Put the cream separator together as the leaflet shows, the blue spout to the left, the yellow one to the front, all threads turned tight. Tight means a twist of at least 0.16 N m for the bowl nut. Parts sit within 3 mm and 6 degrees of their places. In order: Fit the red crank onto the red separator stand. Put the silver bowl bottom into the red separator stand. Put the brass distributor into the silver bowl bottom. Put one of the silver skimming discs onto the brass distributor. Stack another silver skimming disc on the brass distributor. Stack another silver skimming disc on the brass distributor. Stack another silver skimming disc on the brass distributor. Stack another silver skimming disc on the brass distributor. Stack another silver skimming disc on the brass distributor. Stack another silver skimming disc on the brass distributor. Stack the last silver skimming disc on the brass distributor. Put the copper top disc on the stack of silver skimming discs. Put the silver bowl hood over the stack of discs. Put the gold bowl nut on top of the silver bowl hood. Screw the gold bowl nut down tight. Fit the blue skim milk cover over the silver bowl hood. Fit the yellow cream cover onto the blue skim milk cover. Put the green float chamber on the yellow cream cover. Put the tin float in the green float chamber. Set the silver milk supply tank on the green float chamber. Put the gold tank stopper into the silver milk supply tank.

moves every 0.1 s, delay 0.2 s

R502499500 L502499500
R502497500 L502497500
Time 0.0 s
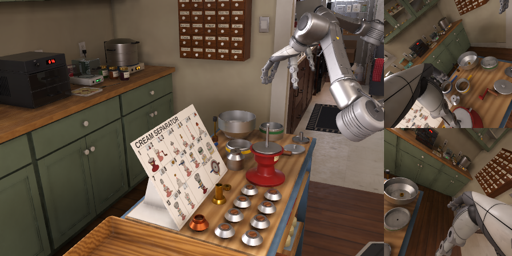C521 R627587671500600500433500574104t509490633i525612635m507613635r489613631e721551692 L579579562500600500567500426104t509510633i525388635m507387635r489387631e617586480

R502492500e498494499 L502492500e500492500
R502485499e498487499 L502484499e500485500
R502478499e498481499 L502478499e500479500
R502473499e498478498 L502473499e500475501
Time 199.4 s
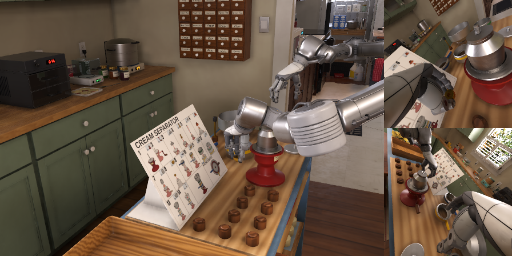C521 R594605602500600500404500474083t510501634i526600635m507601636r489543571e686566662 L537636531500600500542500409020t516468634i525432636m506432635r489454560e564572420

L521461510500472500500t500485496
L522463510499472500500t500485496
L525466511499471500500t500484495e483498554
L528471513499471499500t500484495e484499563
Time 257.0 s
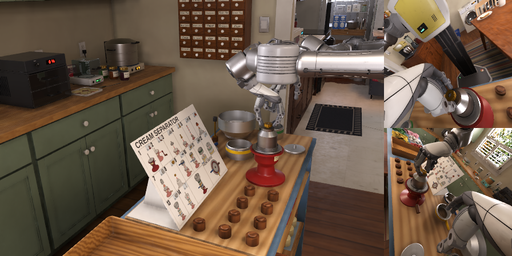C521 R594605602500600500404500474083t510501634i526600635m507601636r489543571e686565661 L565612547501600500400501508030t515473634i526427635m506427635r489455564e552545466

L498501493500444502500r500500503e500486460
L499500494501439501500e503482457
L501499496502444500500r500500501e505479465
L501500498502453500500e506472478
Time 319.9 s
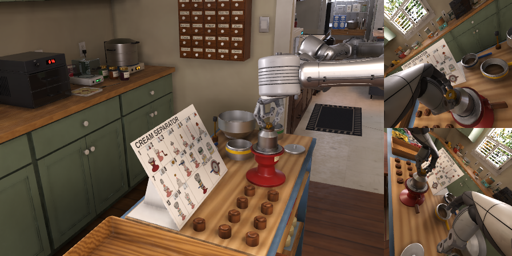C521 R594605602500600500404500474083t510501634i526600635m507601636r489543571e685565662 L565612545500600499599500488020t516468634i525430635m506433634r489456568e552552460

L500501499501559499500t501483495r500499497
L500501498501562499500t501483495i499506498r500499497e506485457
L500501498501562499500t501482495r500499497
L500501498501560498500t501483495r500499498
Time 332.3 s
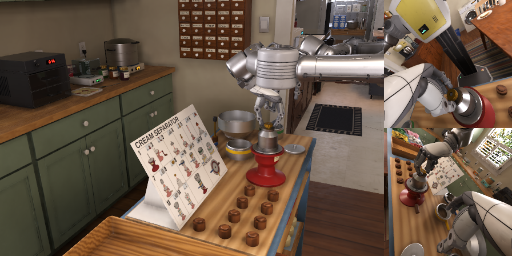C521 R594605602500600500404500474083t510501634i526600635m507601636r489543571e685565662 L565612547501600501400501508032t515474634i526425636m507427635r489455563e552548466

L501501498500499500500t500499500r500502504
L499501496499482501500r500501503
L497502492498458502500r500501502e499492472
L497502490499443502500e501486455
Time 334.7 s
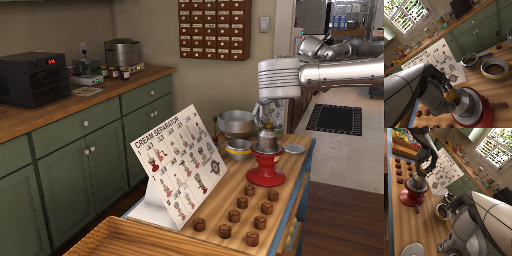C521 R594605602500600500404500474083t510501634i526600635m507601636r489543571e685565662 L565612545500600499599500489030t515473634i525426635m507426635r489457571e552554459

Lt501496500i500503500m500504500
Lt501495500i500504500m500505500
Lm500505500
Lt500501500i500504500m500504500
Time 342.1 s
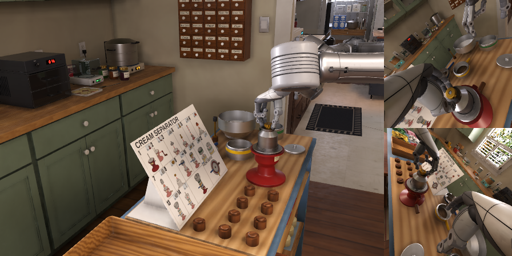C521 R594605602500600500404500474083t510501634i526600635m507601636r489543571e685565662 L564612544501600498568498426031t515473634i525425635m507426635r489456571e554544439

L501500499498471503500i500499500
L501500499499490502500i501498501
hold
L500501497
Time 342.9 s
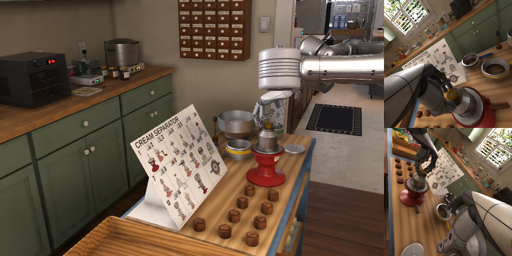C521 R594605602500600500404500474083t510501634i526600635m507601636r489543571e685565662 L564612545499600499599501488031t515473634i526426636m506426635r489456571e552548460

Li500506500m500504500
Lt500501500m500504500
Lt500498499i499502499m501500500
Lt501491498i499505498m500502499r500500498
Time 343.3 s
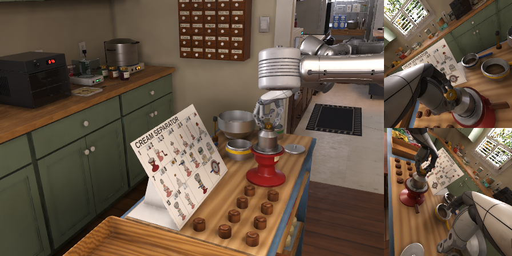C521 R594605602500600500404500474083t510501634i526600635m507601636r489543571e685565662 L565612545499600499599501488024t515470634i526430636m506429635r489456571e552548460

Lt502483496i498507498m500504498r500500497
Lt502482495i499508498m500506498r500500497
Lt501483495i499509497m500505498r500500497
L499500499500501500500t501483495i499511497m500504499r500500497
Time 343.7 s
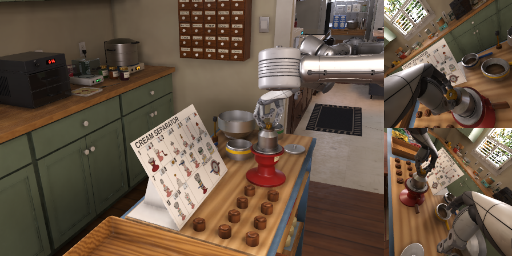C521 R594605602500600500404500474083t510501634i526600635m507601636r489543571e685565662 L565612545499600499599501488020t515469634i526431636m507433634r489456569e552548460

L500501501500520499500t501484496m500503499r500500497e500494495
L500501503500543498500t501484495i498511497r500500497
L501500502501558498500t501483495m500502499r500499497
L500500500501562498500t501483495i498510497r500499497e506488457
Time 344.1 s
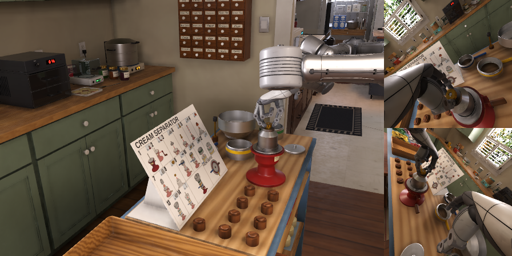C521 R594605602500600500404500474083t510501634i526600635m507601636r489543571e685565662 L565612545499600498595500470019t515468634i526431636m506436633r489456565e552547457

L500500499502561499500t501483495m500505498r500499497
L501501499502560499500t501483495r500499498e506471485
L501500499502551498500t501483495r500499498
L502500499501539498500t501484496r500499499
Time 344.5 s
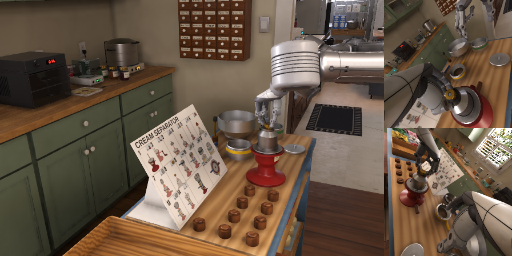C521 R594605602500600500404500474083t510501634i526600635m507601636r489543571e686565662 L564612546499600498539498408020t516468634i526431636m506434634r489455562e555542437

L501500499501531499500t501484495r500499499e503457530
L500500499501529500500t501483495
L500500499500531500500t501484495e497493527
L501500498499535500500t501484495i498511497m500503499e489535514
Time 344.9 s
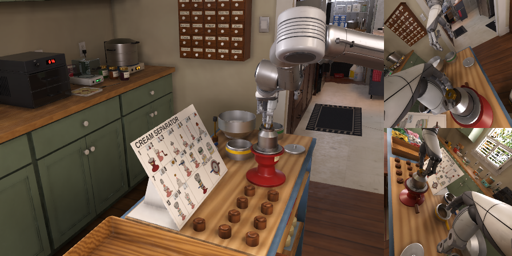C521 R594606602500600500404500474083t510501634i526600635m507601636r489543571e686565662 L564612546500600500479500402019t516468634i526431636m506435633r489454560e558522441

L502500497499538499500t501484495m500501499
L502500496499543498500t500484496m500501500
L503500497499551499500t499490498i499511497m500501500
L503500498499558499500t499492498i499513497
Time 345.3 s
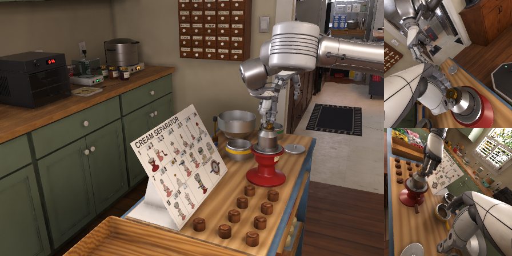C521 R593605602500600500404500474083t510501634i526600635m507601636r489543571e685566662 L564612546499600500438499421018t516466633i525429636m506435633r489454560e555532442

L502501498499562499500t499489497i499514496m501503499e497521568
L500501498499553500500t500486496m501505498
L500501497499531500500t500485495
Lt500485495m500506497
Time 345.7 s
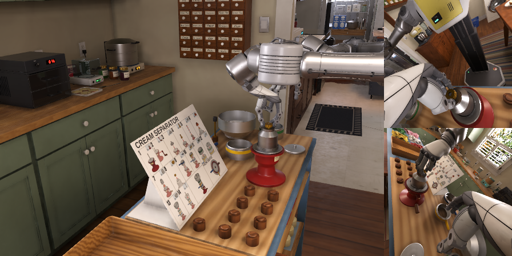C521 R594605602500600500404500474083t510501634i526600635m507601636r489543571e685565662 L565612547501600500400501492020t516468634i526431636m506433634r489454560e552544459

Lt500485496
Lt500485496
L501500497500500500500t500485496
Lt500485495
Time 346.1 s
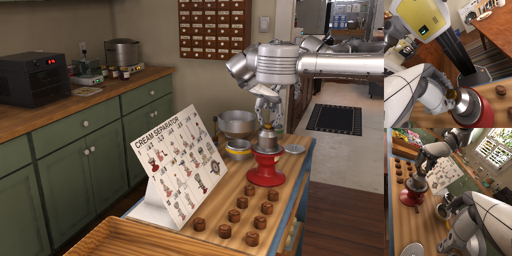C521 R594605602500600500404500474083t510501634i526600635m507601636r489543571e685565662 L565612547501600500400501509019t516468634i526431636m506434634r489454560e552545466

Lt500484495m500504498
Lt500484495
Lt500489497i499507498m500503499
Lt500497500i500502500m500501500
Lt500501500i500499500m500499500
hold
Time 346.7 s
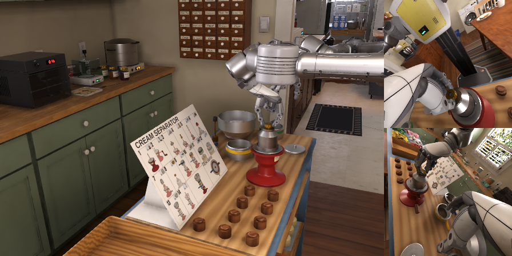C521 R594605602500600500404500474083t510501634i526600635m507601636r489543571e685565662 L565612547502600500400502509020t515469634i526431636m506434634r489454560e552546466

Li500499500m500499500
Lt500500499i500499500m500499500
Lt500502500i500496500m500497500
Lt499503500m500496500
hold
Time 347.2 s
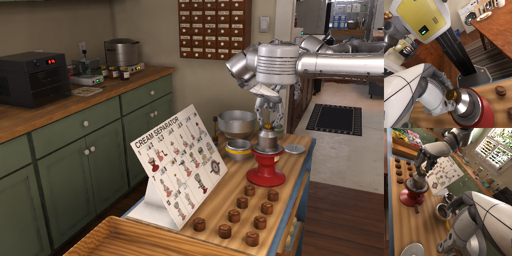C521 R594605602500600500404500474083t510501634i526600635m507601636r489543571e685565662 L565612546501600500400501509024t515471634i526429636m506432634r489454560e552545466

L500501499t500501500i500498500r500501502
Lm500498501r500502505
Li499500500r500503507
L500501498500496501500m500498501r500502507
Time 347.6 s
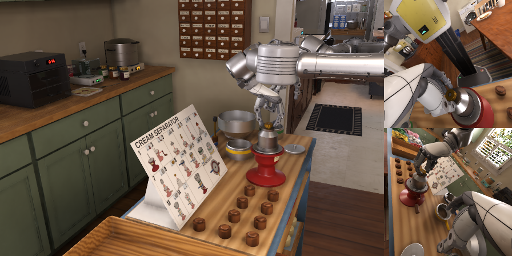C521 R594605602500600500404500474083t510501634i526600635m507601636r489543571e685565662 L565612546501600500400501509030t515473634i526425636m506428634r489454561e552545466

L499501496500481502500r500501506
L498501494500466502500e499494479
L498500494500459501500e500491473
L499499495501457501500r500500501e502487471
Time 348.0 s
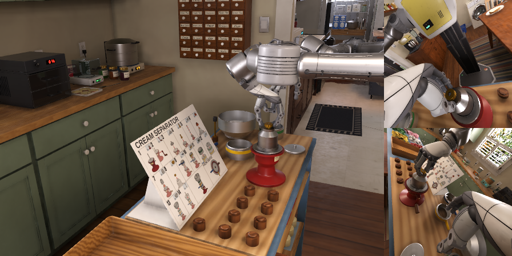C521 R594606602500600500404500474083t510501634i526600635m507601636r489543571e685565662 L564612546499600499400499491031t515473634i525426636m506426635r489457570e552545463

L500500497501458500500i500500499e503486474
L500500498502462500500m501501500
L500500499502476500500
hold
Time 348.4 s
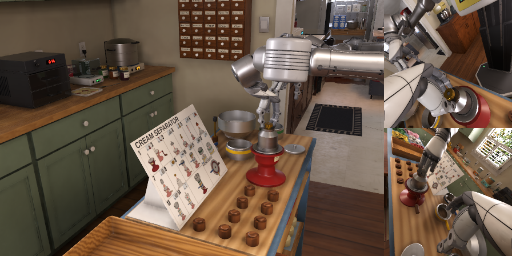C521 R594605602500600500404500474083t510501634i526600635m507601636r489543571e685566662 L564612545499600498423498437031t515473634i526425636m506425635r489457571e553540448

Li500501500
hold
Lt500498500i500499500m500503500
Lt501496500m500506500
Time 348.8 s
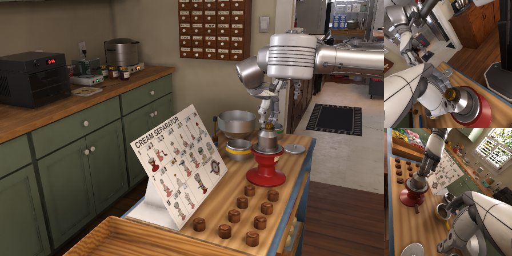C521 R594605602500600500404500474083t510501634i526600635m507601636r489543571e685565662 L564612545499600499432499426031t515473634i526425635m507426636r489457571e554538443

Lt501496500m500503500
Lt501496500m499500499
Lt501497500
Lt500497500
Lt499500500m500503499
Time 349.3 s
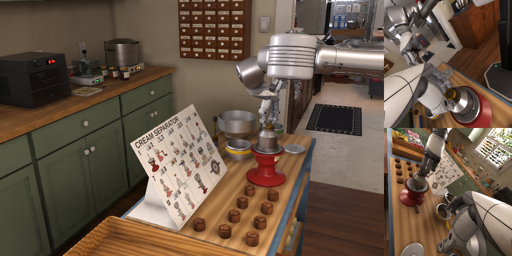C521 R594605602500600500404500474083t510501634i526600635m507601636r489543571e685565662 L564612545499600499432499426027t515468634i526424635m507427636r489457571e554538443

Lt500495499i500503500m500506499r500499499
Lt501489497i499506499m500508498r500500497
Lt501486495i499508498m500509497r500500497
Lt500492498i499504499m500506498r500500497
Lt500492498i500505499m500507498r500500497
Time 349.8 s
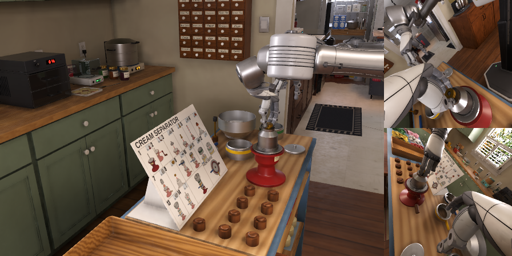C521 R594605602500600500404500474083t510501634i526600635m507601636r489543571e685565662 L564612545499600499432499426022t516465634i525426635m507428635r489456569e554538443

L501500498500504500500t500492498r500500497
L501500499500520499500t500491497m500508497r500500497
L501501500501536499500t500491497i499504499r500499497e494516541
L501501500501543499500t500491498m500507498r500499497
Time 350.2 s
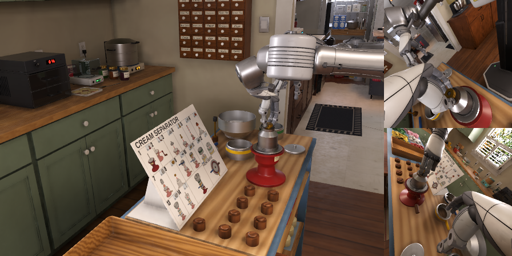C521 R594605602500600500404500474083t510501634i526600635m507601636r489543571e685565662 L564612545499600499429499430021t516465634i526427635m507428635r489457565e554538443

L501500500500541500500t500489497i499504499r500499497
L502500498499526500500t501487496i499506499m500506498r500499498
Lt501486495i499508498
Lt501486495r500498499
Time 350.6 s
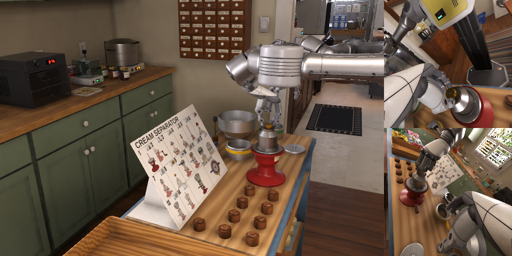C521 R593606603500600500404500474083t510501634i526600635m507601636r489543571e685565662 L564612547500600501402500479020t516465634i525426635m506432635r489455562e552545456

Lt501485495
L501500497500500500500t500485496
Lt500485496
Lt500485496
Lt500485495
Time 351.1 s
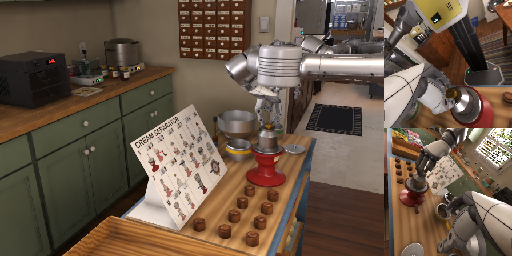C521 R594605602500600500404500474083t510501634i526600635m507601636r489543571e685565662 L564612547500600501402500482019t516465634i525427635m506433634r489453560e552545459

Lt500488496i500506499m501503499
Lt500496499i500502500m500501500
Lt500501500i500499500m500499500
hold
Li500499500m500499500
Lt500500499i500499500
L500501499t500501500i500497500m500498500
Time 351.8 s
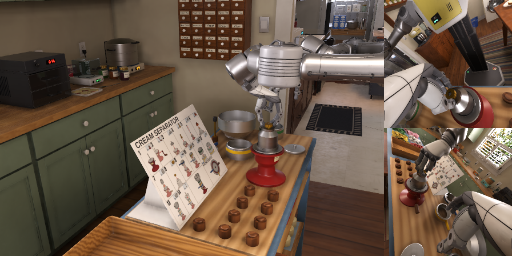C521 R594605602500600500404500474083t510501634i526600635m507601636r489543571e685565662 L564612546500600501402500482023t516468634i525426635m506430635r489453560e552545459

Li500499500m500498499
Lt500501500
Lt500502500i500502500m500498500r500501502
L501500498500498500500t499503500m501498501r500502505
L502500496499481500500t499503500r500503507
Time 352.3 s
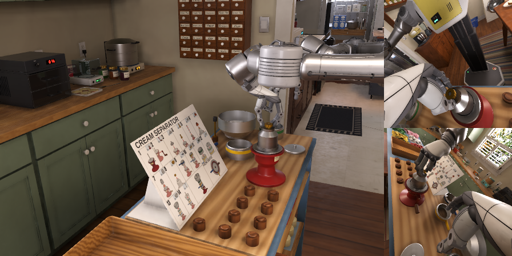C521 R594605602500600500404500474083t510501634i526600635m507601636r489543571e685565662 L564612546500600501402500482026t515469634i525424635m506428634r489453560e552545459

L502501494499460500500i500501500r500502507e502488473
L502501493500449500500t500502500r500501506e504480465
L501500495500447501500m500499500
L501499497501453501500
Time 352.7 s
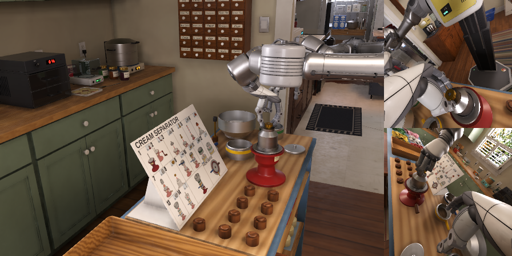C521 R594606602500600500404500474083t510501634i526600635m507601636r489543571e685566662 L564612546500600499410499456029t515472634i525425635m507427635r489456567e552543452

L501500499502460500500e507468492
L501500499502464500500e505475497
L502500498501464500500e501504493
L503500498502464500500e497538488
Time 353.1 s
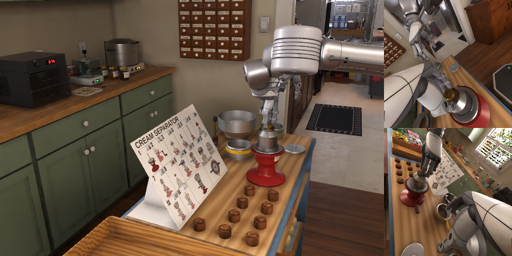C521 R594605602500600500404500474083t510501634i526600635m507601636r489543571e686566662 L565612545500600498457498410031t515473634i525426635m507425635r489456571e556532440

L502501497502462501500e495553491
L500500497502456501500
L500499499502454501500
L501500500502468501500i500501500
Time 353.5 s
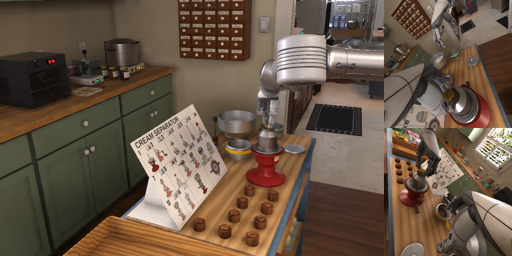C521 R594605602500600500404500474083t510501634i526600635m507601636r489543571e685566662 L565612545501600498508498400031t515473634i525426635m507425635r489456571e557541432

L501500500m500501500
hold
hold
hold
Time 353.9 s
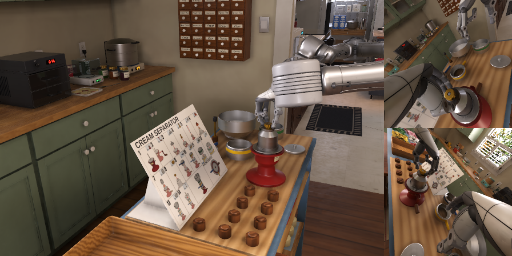C521 R594605602500600500404500474083t510501634i526600635m507601636r489543571e686565662 L565612545500600500550500414031t515473634i525426635m507425635r489456571e556551433

hold
hold
L501501498
hold
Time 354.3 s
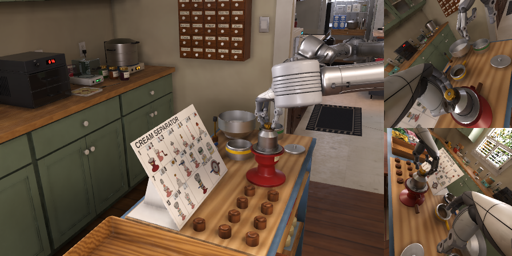C521 R594605602500600500404500474083t510501634i526600635m507601636r489543571e685565662 L565612545500600500550500414031t515473634i526426635m506426635r489456571e556551434

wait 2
L499501500500499500500t500498500i500503500m500504500
L498501501t501494500i500507500m500507500
Lt501491501i500510500m500510500
Lt502490501m500505500
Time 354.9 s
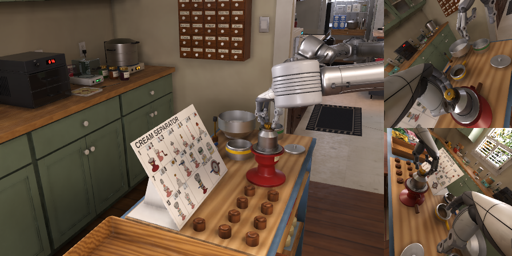C521 R594605602500600500404500474083t510501634i526600635m507601636r489543571e685565662 L565612545500600500551500414030t515473634i526426635m506426635r489456571e555551434

L500501498t500496499i499502499m500502499
L500502498500502500500t501483494i498507497m500507496r500500498
L500502498500510500500t503473488i498513494m500513493r500500497
L500501498500518500500t503471488i498515495m499514493r500500497
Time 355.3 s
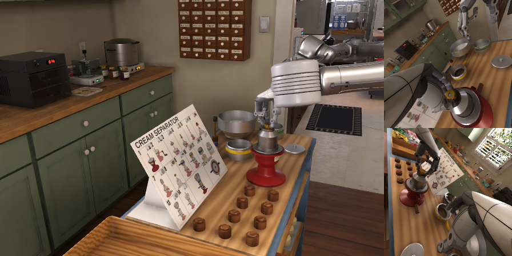C521 R594605602500600500404500474083t510501634i526600635m507601636r489543571e685565662 L565612546500600500551500414022t515469636i526431636m507431636r489456571e555551434

L500500498500523500500t503469488i498517495m499515494r500500497
L501500499501523500500t502474490i497516495m499513495r500500497
L501500499501514500500t501480494i498515496m501508498r500500497
L502500499t502477492i497516495m501508497r500499497
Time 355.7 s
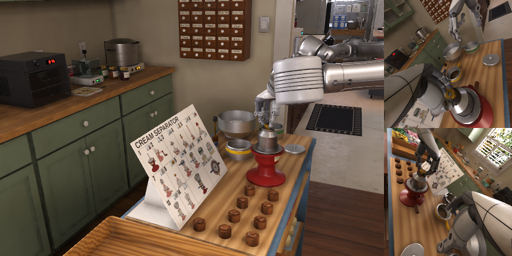C521 R593605602500600500404500474083t510501634i526600635m507601636r489543571e685565662 L564612545500600499531499405018t516467633i526430636m506434634r489456568e556548432

Lt502473490i498518494m501509496r500499497
L503500499500501499500t503470488i497519493m500511495r500499497
Lt503470488r500499497
Lt503471488
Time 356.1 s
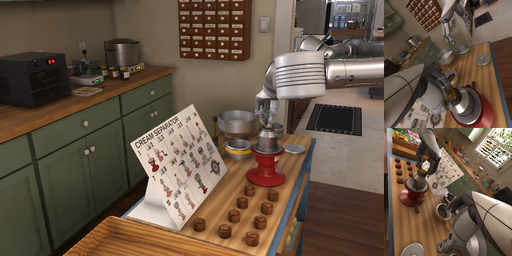C521 R594605602500600500404500474083t510501634i526600635m507601636r489543571e686565662 L564612546500600500519500402018t516467634i526430636m506435635r489456564e556546431

L503500499500502500500t503470488r500499499
L504500499500511500500t502470488r500499499
L505500499500520500500t502471488
L506500499500525500500t502471488i497520493
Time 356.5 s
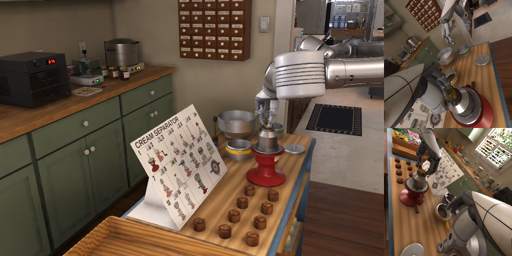C521 R594605602500600500404500474083t510501634i526600635m507601636r489543571e686565662 L564612546500600500518500402018t516467634i526430636m506435635r489454561e556546431

L506500499500524499500t502471489m500509496e497476523
L507499499500515499500t502471489
Lt502471489
Lt502470488
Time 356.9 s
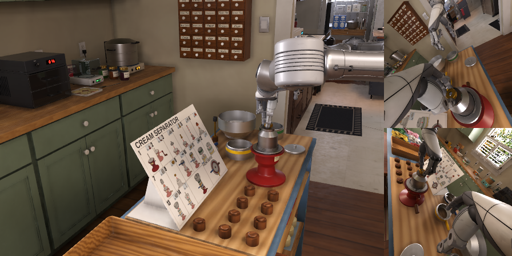C521 R593606602500600500404500474083t510501634i526600635m507601636r489543571e686565662 L564612546500600500488500401017t516467633i525430636m506437634r489454560e556538433

L505500498t502470488
L506500498500503500500t502470488
L506500498500511500500t502470488
L507500497500519499500t502470488m500508496
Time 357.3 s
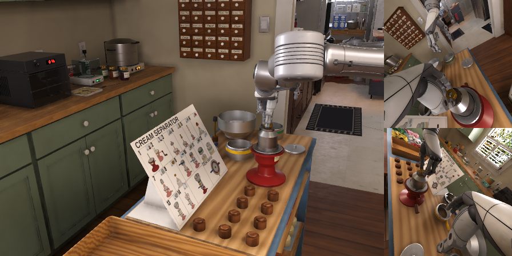C521 R593605602500600500404500474083t510501634i526600635m507601636r489543571e686565662 L564612546500600500484500401017t516467634i525431636m506436634r489454560e556536434

L507500497499524499500t502470488
L507500497499524499500t501470488
L507500497499516499500t501470488
Lt501470488m501508497
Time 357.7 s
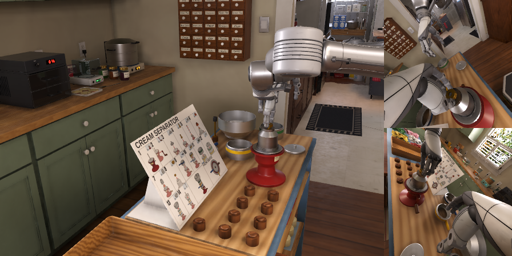C521 R593606602500600500404500474083t510501634i526600635m507601636r489543571e686565662 L564612546499600500463500407018t516467634i525430636m505437634r489454560e556534437

Lt501470488
Lt501470488m501507497
L502500498500500500500t501470488
Lt503470488i498518494m500510494
